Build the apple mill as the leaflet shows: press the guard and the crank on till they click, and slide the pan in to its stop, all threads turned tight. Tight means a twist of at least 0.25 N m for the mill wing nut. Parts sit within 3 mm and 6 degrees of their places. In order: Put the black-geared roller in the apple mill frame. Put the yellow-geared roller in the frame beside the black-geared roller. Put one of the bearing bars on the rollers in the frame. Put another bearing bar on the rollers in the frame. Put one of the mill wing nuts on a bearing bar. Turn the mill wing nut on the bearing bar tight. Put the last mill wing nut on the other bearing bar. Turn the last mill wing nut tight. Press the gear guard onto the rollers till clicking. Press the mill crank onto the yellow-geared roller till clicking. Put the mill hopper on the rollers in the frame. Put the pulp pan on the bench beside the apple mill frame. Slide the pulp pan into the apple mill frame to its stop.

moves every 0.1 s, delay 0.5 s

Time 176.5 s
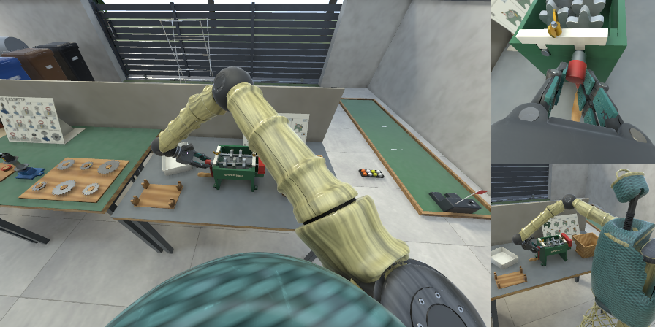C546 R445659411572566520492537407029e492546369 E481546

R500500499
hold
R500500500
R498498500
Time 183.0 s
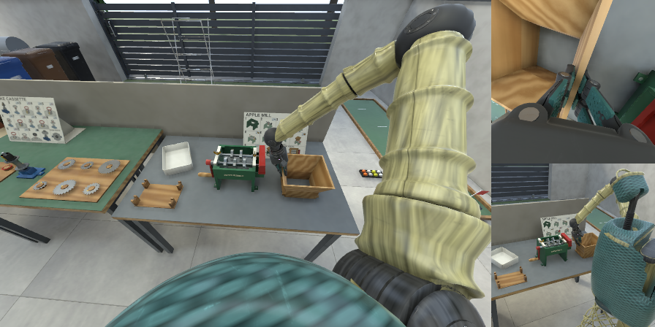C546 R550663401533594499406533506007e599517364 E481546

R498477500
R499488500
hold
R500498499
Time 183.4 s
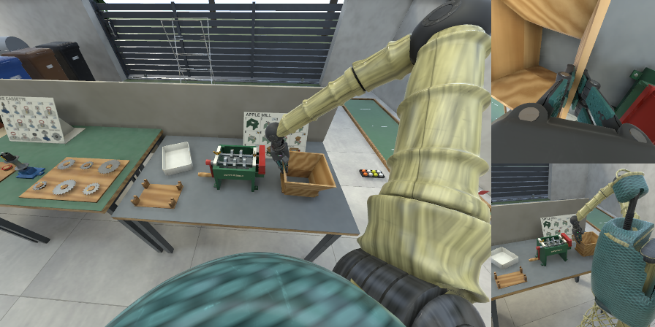C546 R550655401532595499405532507007e603514360 E481546

R499497499500500497500
R499497499
R499496500
R500489500500498497500
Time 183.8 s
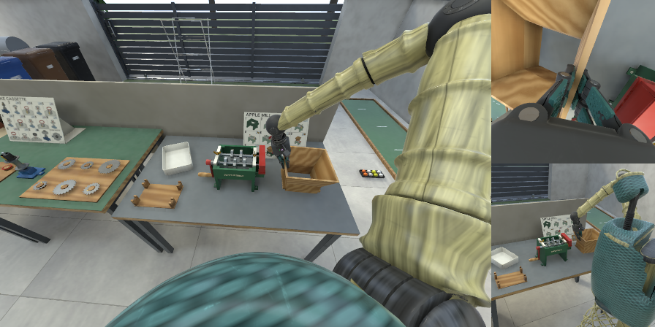C546 R550648401532595499405532506007e606510356 E481546

R500479500500497497500
R499468499500495497500
R497460498499493497500
R496452499499491498500
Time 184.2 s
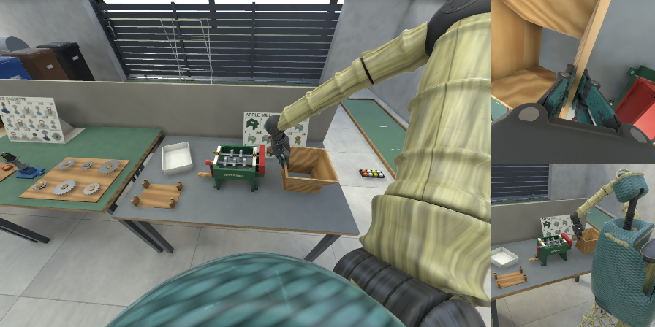C546 R550648401532595499406532506007e605510356 E481546

R494449500500489498500
R490449498500487498500
R484452497500485497500
R476463496500483497500
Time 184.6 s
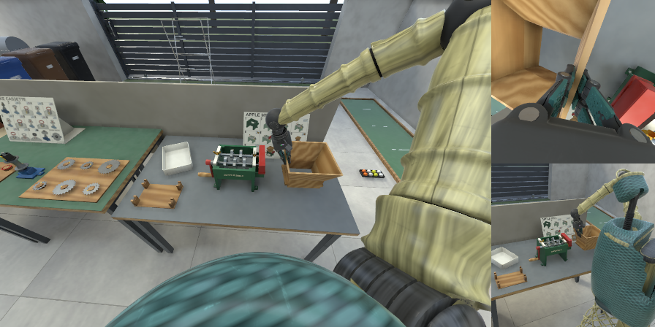C546 R549638401533594501406533500007e607506352 E481546

R471476495500483497500
R468484494500483498500
R468486494500483498500
R467486494501482498500
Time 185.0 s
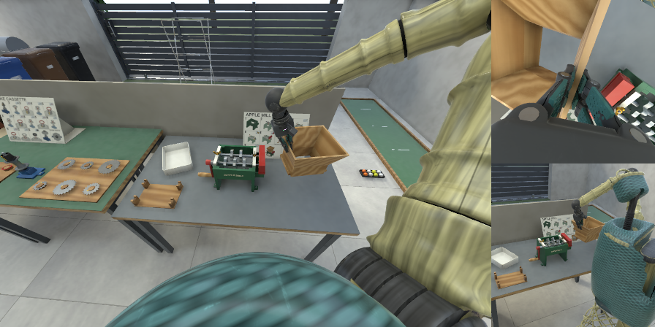C546 R546617400533594507407534483007e611497342 E481546

R467486494501483498500
R467487494501483498500
R467487494501483498500
R468486494501483498500
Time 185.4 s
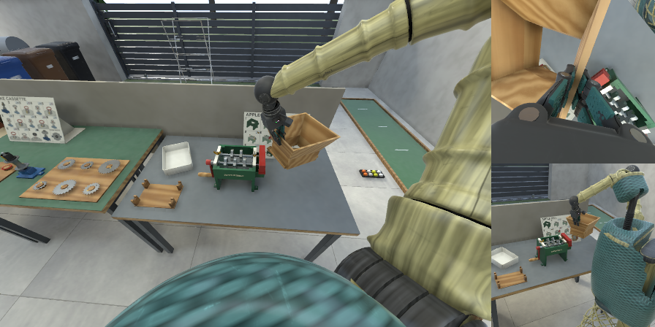C546 R534607398531594516416535458007e607491339 E481546

R468486493501483498500
R468486493501483499500
R467486494502482499500
R468486494502483499500
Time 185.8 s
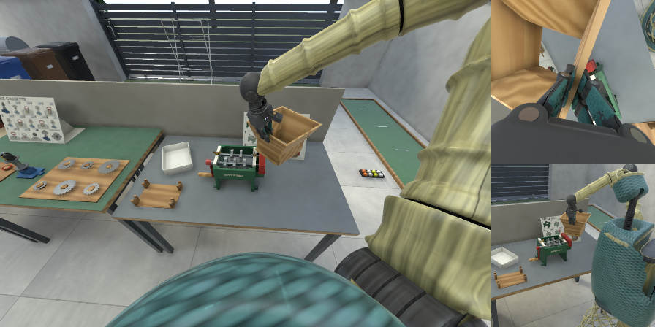C546 R519602396526594524431535437007e601488340 E481546

R468487494502483499500
R468488494502483499500
R469491494502483499500
R475500495502485499500
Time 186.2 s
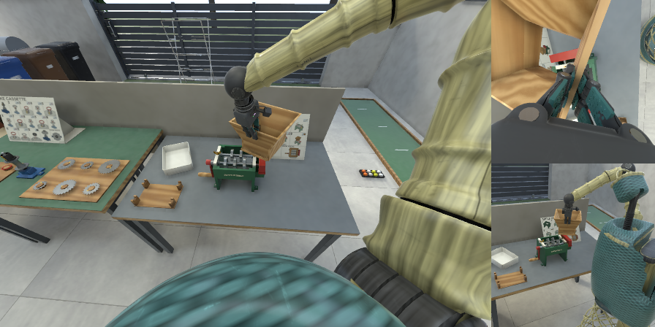C546 R505596393519594530451535420007e596486341 E481546

R481510496502488499500
R490519498502491499500
R497524499502494500500
R500523499502497500500
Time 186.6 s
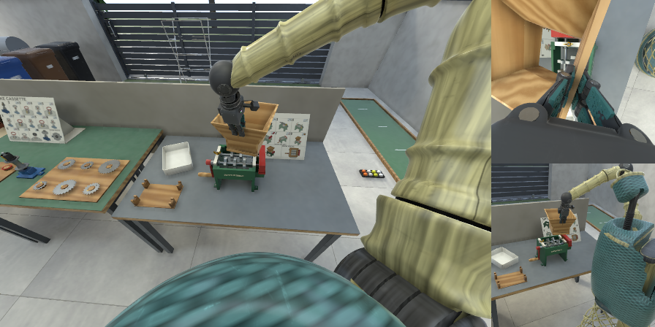C546 R491592390510593534475536410007e591485343 E481546

R501518500502498500500
R500514499
R500512499
R500510499
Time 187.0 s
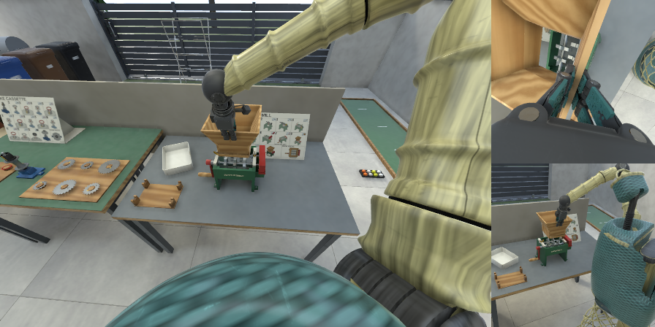C546 R484598389504593536492536407007e586487347 E481546

R500508499
R500503499
hold
hold
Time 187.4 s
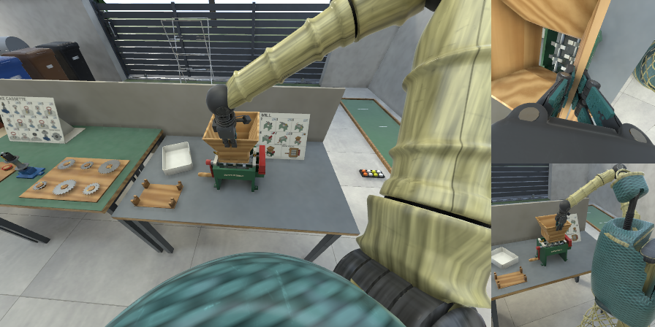C546 R484607389503593536495536407007e584491350 E481546

R500498499503500500500
hold
R499497500503500500500
R499497500
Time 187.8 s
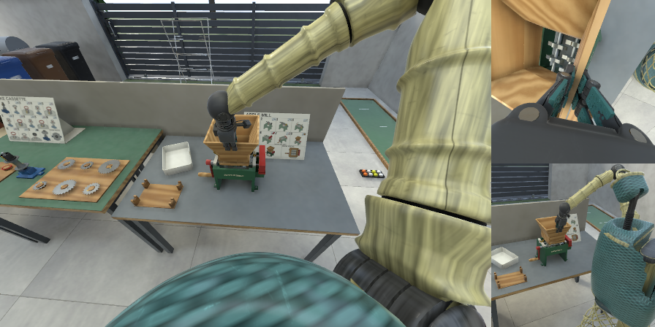C546 R484610389503593535495536407007e583492352 E481546

R500497499503500501500
R500498499
R500498499503500500500e502502502
Re501502502
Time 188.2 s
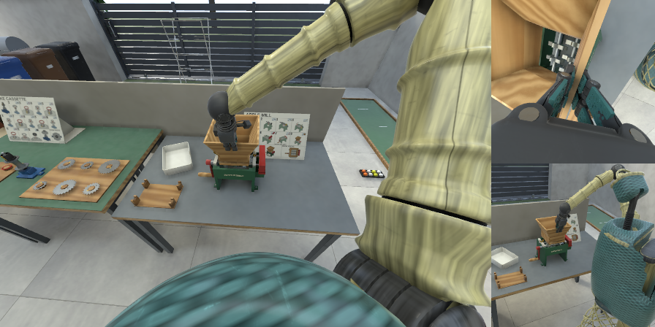C546 R484610389503593536494536407007e583492352 E481546

hold
R500499500e498498499
R500509499e494501503
R500519499e490505507
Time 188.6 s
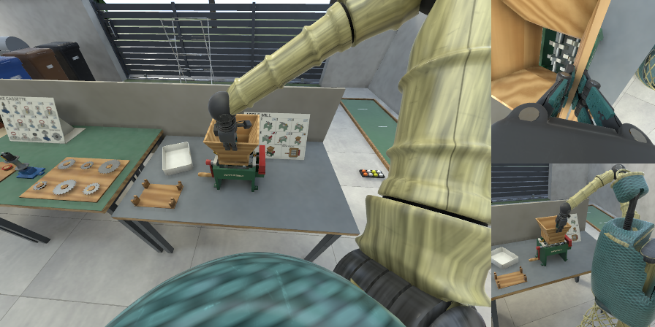C546 R484610389501593537494537407007e583492352 E481546

R499517499e491505506
R499509500e494502503
R500506499e494500502
R500507498e494501503
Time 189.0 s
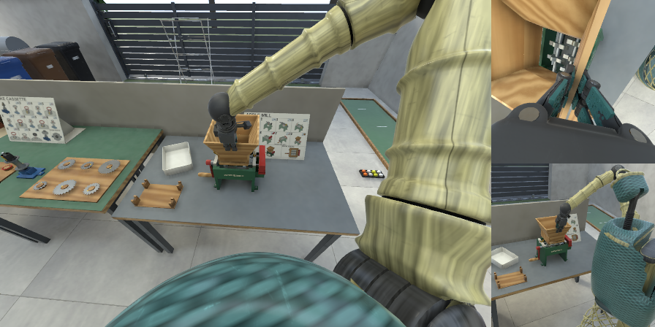C546 R484611389502593538494538408007e584493353 E481546

R499505499e495500502
Re497498499
hold
R500500499
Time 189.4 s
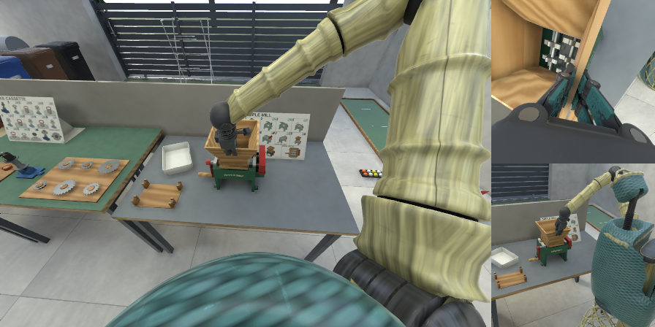C546 R484618389502593537494537407007e581496356 E481546

R500502500500500500524
hold
hold
hold
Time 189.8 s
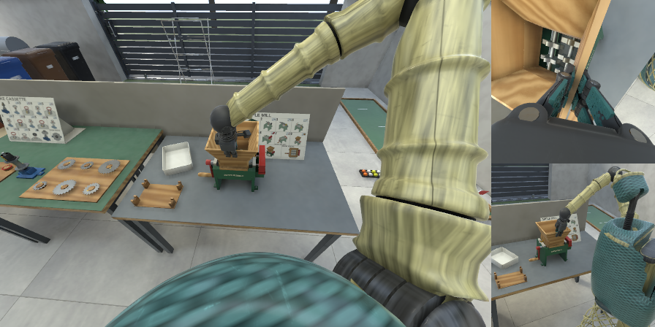C546 R484620389501593538494538408007e580496357 E481546

R500497499
R500490496
R500482493
R499471490
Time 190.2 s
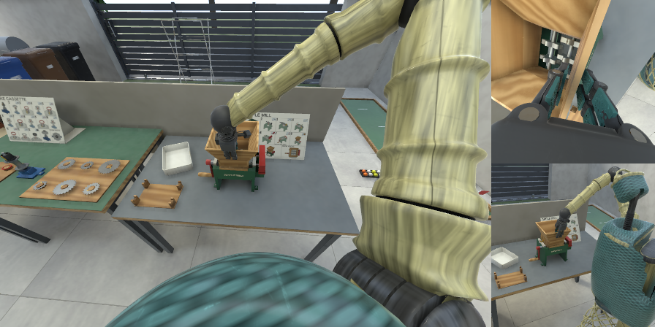C546 R484620389501593537494537407031e581497357 E481546

R497461489500500500496
R490459489500502500500
R481465490499504500500
R467486488499507499500
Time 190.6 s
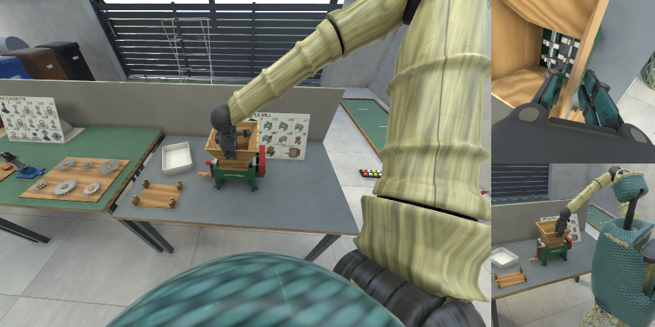C546 R484618388501593538494538408031e581496356 E481546

R456509484499509499500
R452522484499509500500
R453526484498510501500
R456527487498512501500
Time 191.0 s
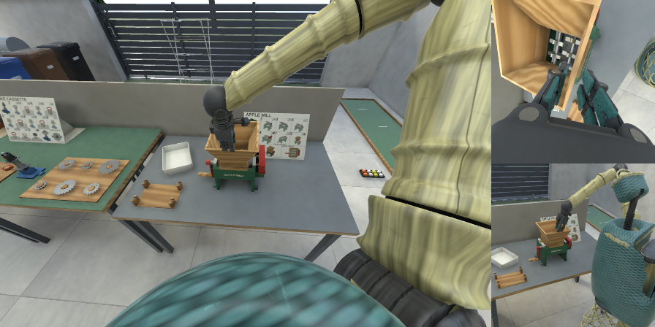C546 R481601383501593538492538408027e584489349 E481546

R456528490498514501500
R456529493498516501500
R458528496498517502500
R463526500498518502500
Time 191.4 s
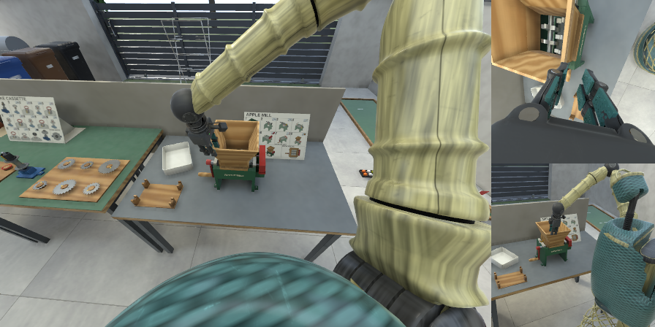C546 R464605377507593535480536409027e563485350 E481546

R469523503498519502500
R472522505498519502500
R474521507499518502500
R476520509499518503500
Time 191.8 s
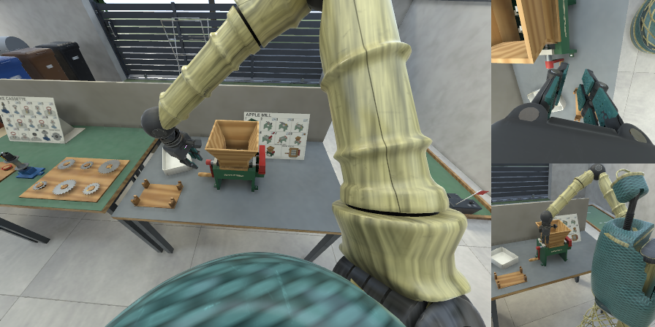C546 R444618372514594530460533415027e536490355 E481546

R478518510499518503500
R480517510499518503500
R481517511499518503500
R483516512499519503500
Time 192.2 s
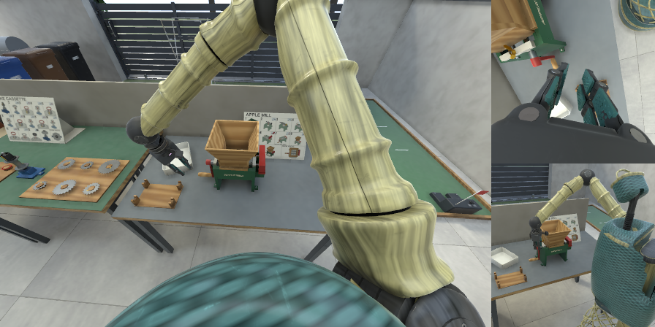C546 R430628374519596522436529429027e517500358 E481546

R484516513499519503500
R485515514500518503500
R486514514500518503500
R487514515500518503500
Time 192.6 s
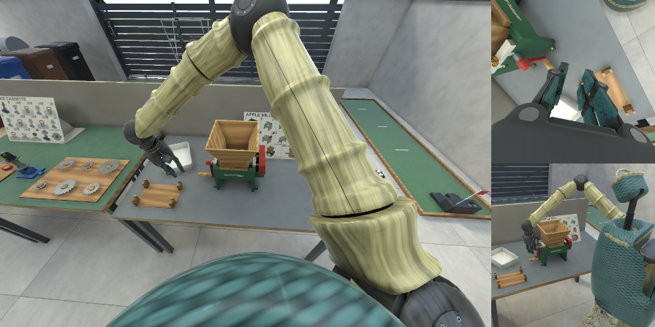C546 R421636378521597514418525449027e507510360 E481546

R488514516500518503500
R489513516501519503500
R489512516501519503500e490513501
R490512516501518503500
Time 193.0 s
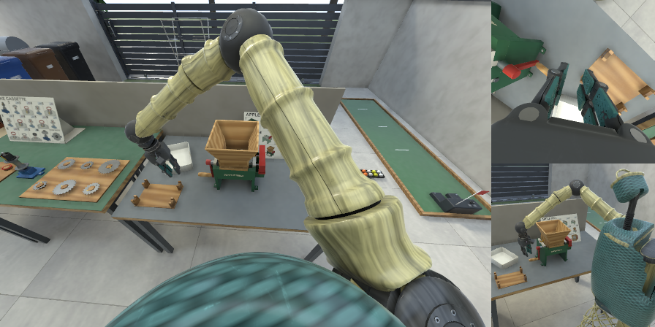C546 R414643384520598507406521474027e501519363 E481546

R491512517501518503500
R491513518501518502500
R491513518502519502500
R491512518502519503500
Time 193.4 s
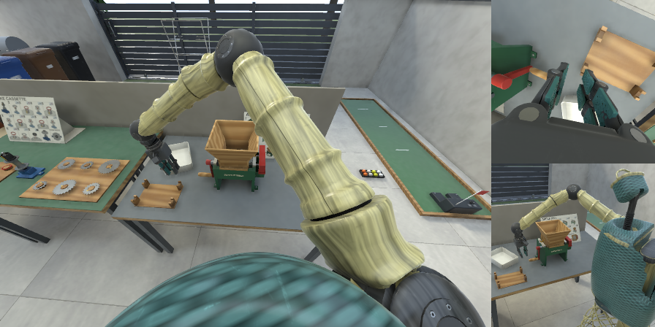C546 R408649391517599501401517502027e497527365 E481546

R492511518502518503500
R493511519502518503500
R493511519502519503500
R492511519502519503500
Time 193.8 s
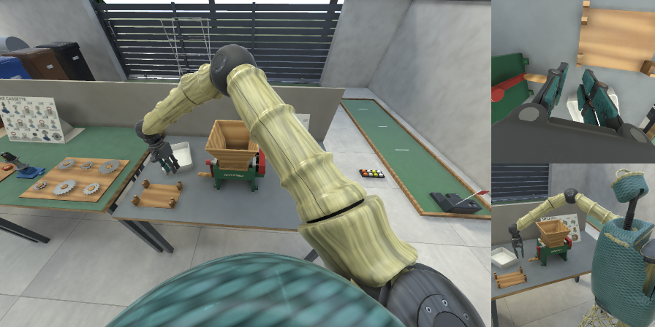C546 R404655399514599498405514529027e493533366 E481546

R492511518502518502500
R493511518502518502500
R494510519502518503500e500520506
R494510518502517503500e502520506
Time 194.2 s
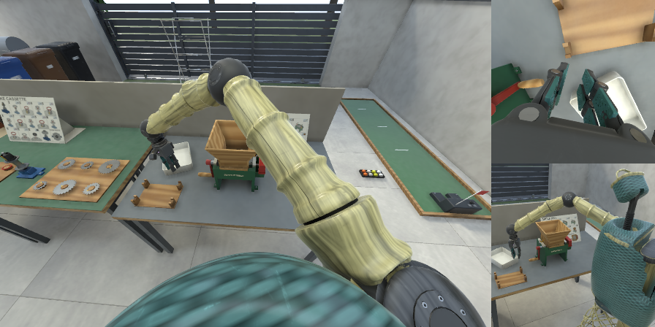C546 R401660407509600497417509556027e490540367 E481546

R495510517502516502500
R495508514502514502500
R495507512502512502500
R497505511502510501500
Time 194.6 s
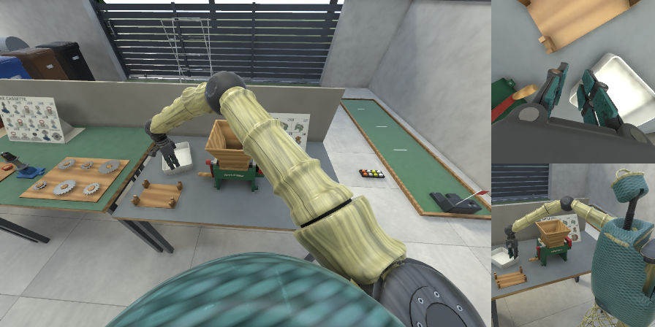C546 R397665415505600497436505577027e487548367 E481546

R497504509501508501500
R497503505501506501500
R498502503501504501500
R499501502
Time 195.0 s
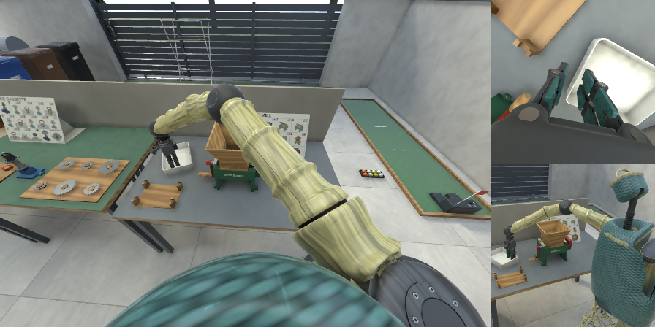C546 R395669422501600498455502589027e487556368 E481546

hold
hold
hold
R501507498
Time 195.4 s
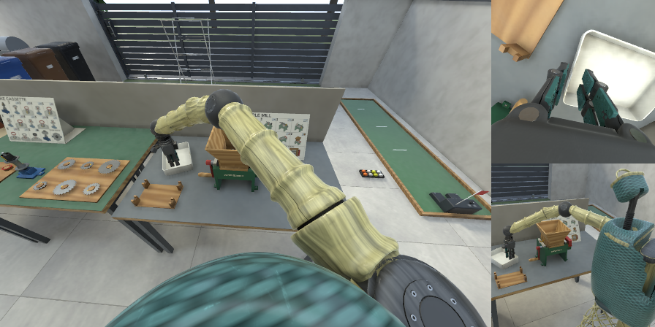C546 R394671426499600500466500594027e485560368 E481546

R503515498
R503521498
R502522499501500500500
R501522499
R500520500
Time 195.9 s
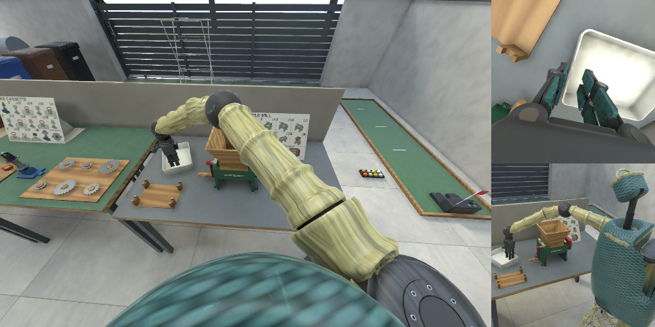C546 R394671426499600500466500594027e485560368 E481546

R500518500
R500514500
R500508499
hold
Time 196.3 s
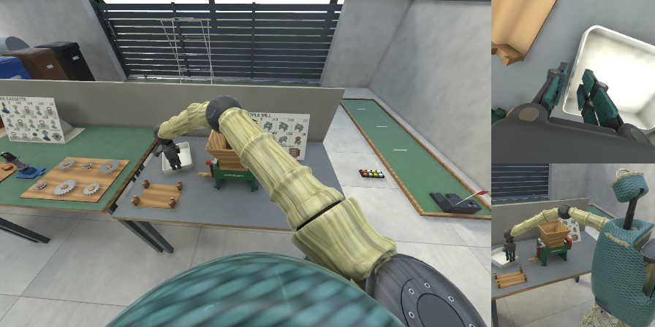C546 R395680425499600500466499594027e484565368 E481546

hold
R500499501500500500472
hold
hold
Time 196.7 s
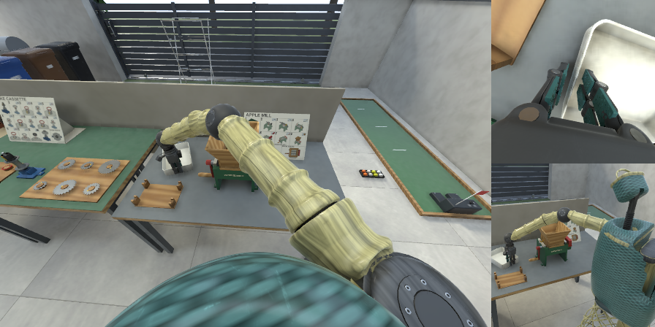C546 R395687426499600501466499594027e483571368 E481546

hold
R500498499
R500491499
R500483500
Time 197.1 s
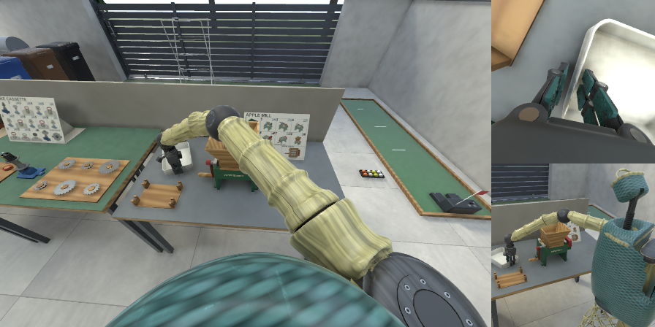C546 R395688426499600501466499594023e483572368 E481546

R500474500
R500471500
R500472501
R500480500
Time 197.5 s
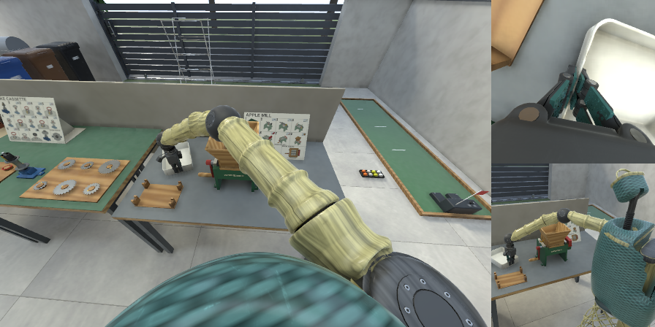C546 R395688425499600501466499594003e483572368 E481546

R500489499
hold
hold
hold
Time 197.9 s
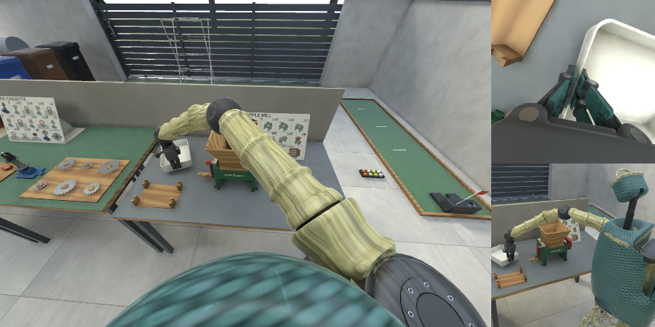C546 R395678426499600500467499594003e485564368 E481546

R500493500501497500500e499492498
R500488499501493500500
R502486497501489500500
R504488494501486500500
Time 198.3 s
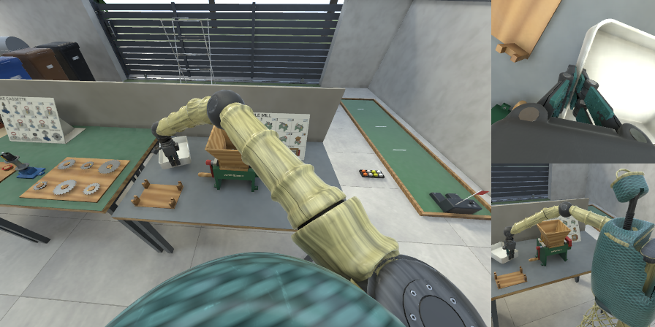C546 R395673425499600500466500594003e486560369 E481546

R506490494501484501500
R507492493500482501500
R507495491500481500500
R506497491500481500500
